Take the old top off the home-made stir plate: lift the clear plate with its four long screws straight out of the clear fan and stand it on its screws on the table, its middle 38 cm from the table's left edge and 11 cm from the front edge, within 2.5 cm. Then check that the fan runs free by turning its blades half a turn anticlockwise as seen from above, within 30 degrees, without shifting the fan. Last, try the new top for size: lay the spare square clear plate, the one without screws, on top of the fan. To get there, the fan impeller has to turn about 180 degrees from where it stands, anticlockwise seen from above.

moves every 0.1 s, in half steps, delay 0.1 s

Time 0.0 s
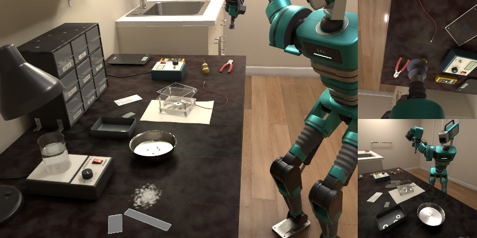C529 R548586577493598517406499465040e582544632

hold
R498500502
R492504506496502502500
R482510513492506506500
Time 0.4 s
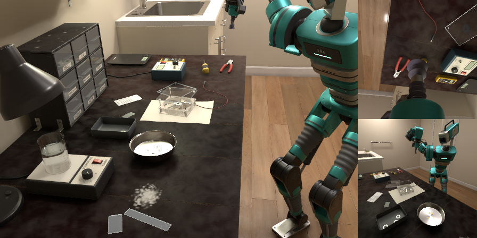C529 R548586577493598516406499465040e582545633

R467518523488508508500e495542530
R457526529484510509500e487562536
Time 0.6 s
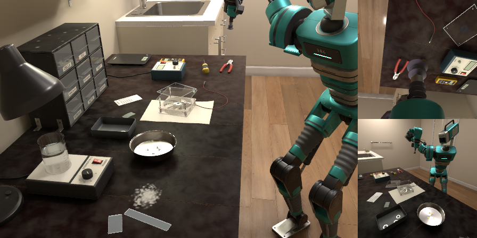C529 R545587579491599513406495467040e582549636

R447536528482510509500e481574537
R439548524482510511500e475584533
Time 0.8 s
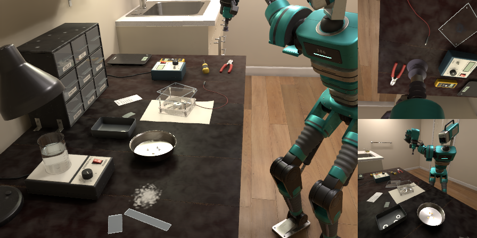C529 R540590582488599506405490472040e580557640

R433556514484508511500e463590523
R430560498486504512500e450592510
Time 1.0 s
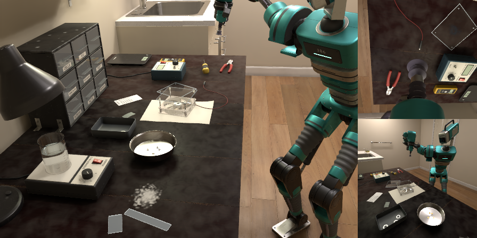C529 R533596584484599500404484476040e576567643

R429562480488500514500e442586496
R431560464492496514500e439574484
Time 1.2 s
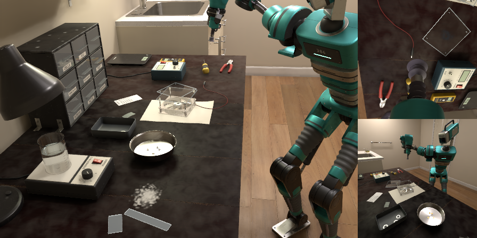C529 R525603583480598494405479478040e570577643

R434550452497492516500e433560472
R440538446501490518500e435544466
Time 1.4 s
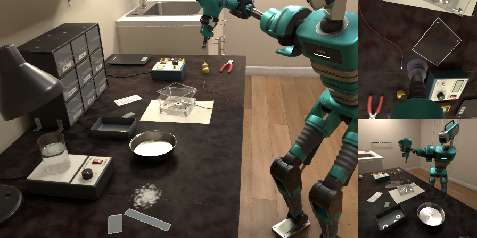C529 R518609579475596491407474476040e562584640

R448528444503490518500
R458518449505490516500
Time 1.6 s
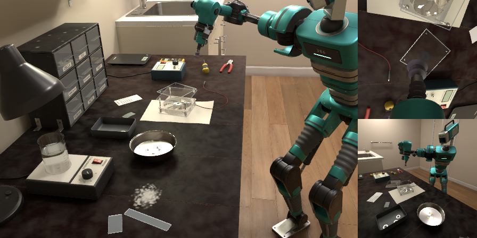C529 R511613573469595491410468472040e556587636

R467510457506492514500
R477506469504494510500
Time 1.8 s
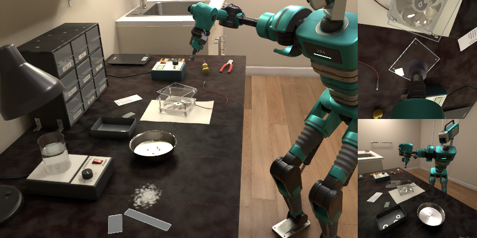C529 R507615567464593492413463468040e551590632

R488502486502498506500
R496500496
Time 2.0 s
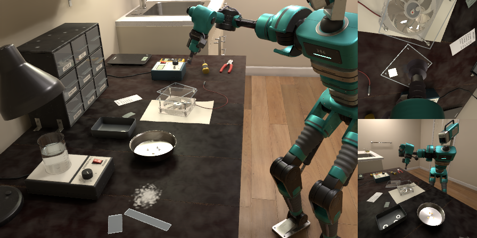C529 R505615564461592492414461466040e550590630

R500500498500500502500
R500500500
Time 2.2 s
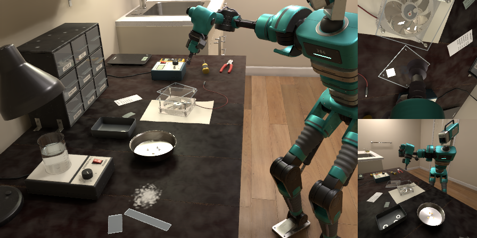C529 R505615564460592492415460466040e549590630

hold
hold
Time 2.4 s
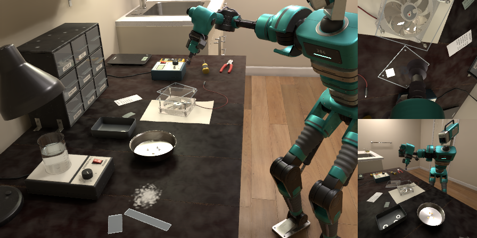C529 R505615564460591492415460466040e549590630

R500502500500500498460
R494512494500500494500
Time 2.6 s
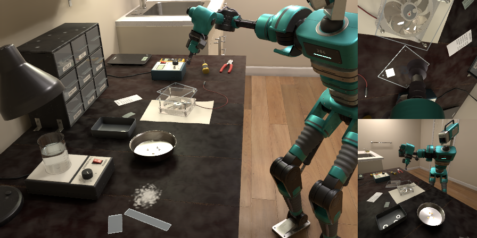C529 R505615564460592492415460466040e549590630

R484526487502500488500
R477542481505500480500
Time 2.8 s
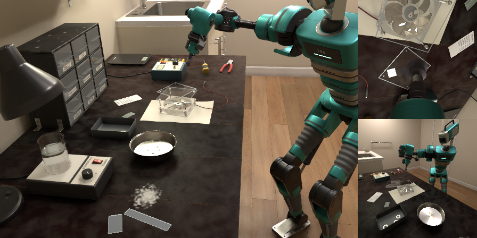C529 R503618563464593493413464466000e547592628

R471552477505500474500
R471558475505500470500
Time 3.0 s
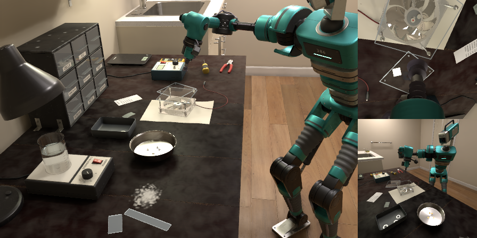C529 R500624560474596495410474466000e543595623

R471560477507500468500
R475562479507500470500
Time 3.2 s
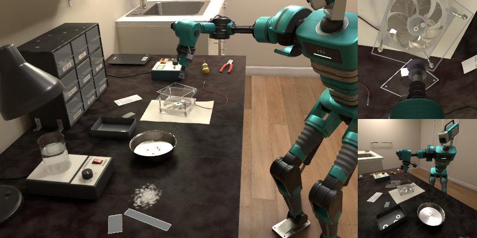C529 R497630558486599497407486465000e539598617

R481564483505500474500
R488552492503500484500
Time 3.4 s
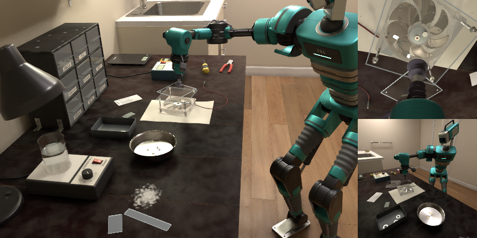C529 R494637556496600499406497465000e537601612

R496540496500500492500
R500526500500500498500
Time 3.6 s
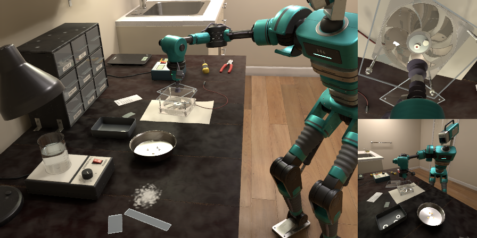C529 R494642555500600500406500465000e536603610

R500518500
R500510500
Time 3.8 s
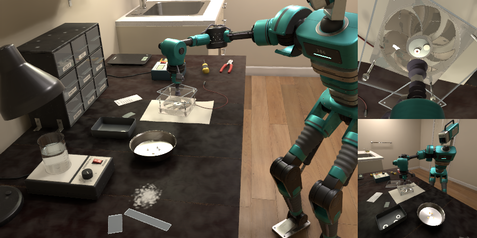C529 R494643555500600500406500465000e536604610

hold
hold
R498502500
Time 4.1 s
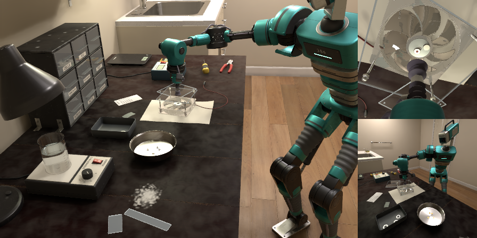C529 R494643555500600500406500465000e536604610

R498494500
R500484500
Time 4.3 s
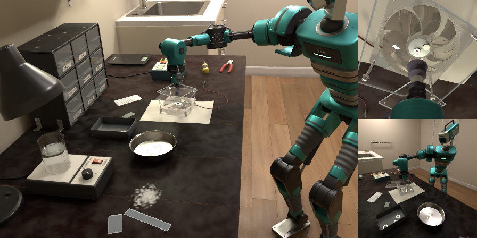C529 R494643555500600500406500465000e536603610

R500474500
R500466500
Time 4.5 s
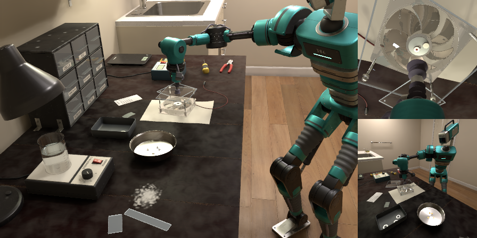C529 R494640555500600500406500465000e536603610

R500460500
R500458500
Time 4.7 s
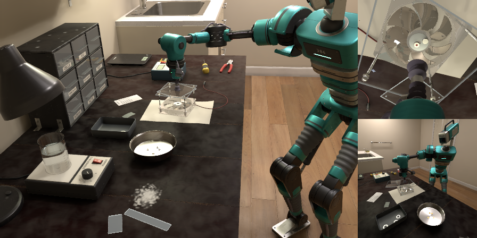C529 R494636555500600500406500465000e536601610

R500460500
R500468500
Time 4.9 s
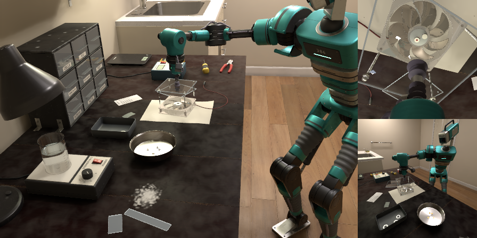C529 R494632555500600500406500465000e535600610

R500478500
R500490500
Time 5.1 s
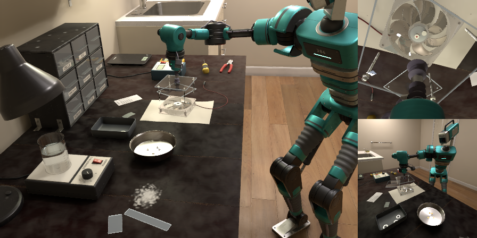C529 R494629555500600500406500465000e535599609

hold
hold
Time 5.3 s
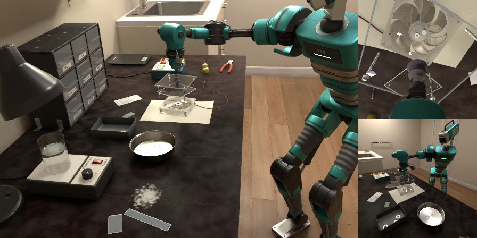C529 R494629555500600500406500465000e535599609

R505498480
R509496456
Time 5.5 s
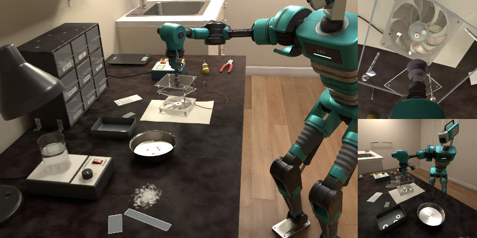C529 R494629553500600500406500465000e535600608

R514494430
R521494411
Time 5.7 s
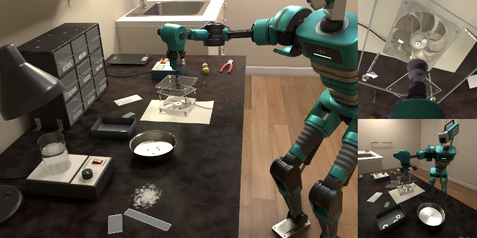C529 R496628546500600500406500465000e533600603

R523496401e476498427
R524496397e479484425
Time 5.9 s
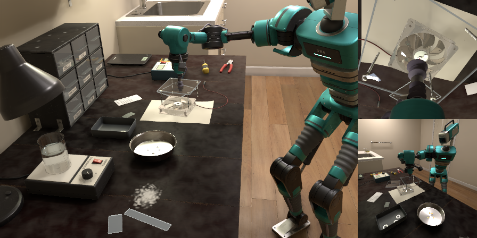C529 R498627535500600500406500465000e530600595

R524496395e483486419
R524498397e487494412
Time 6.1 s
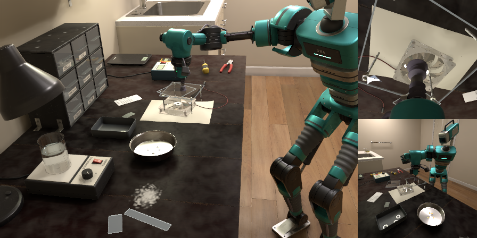C529 R501627524500600500406500465000e528599586

R524500397
R524500397
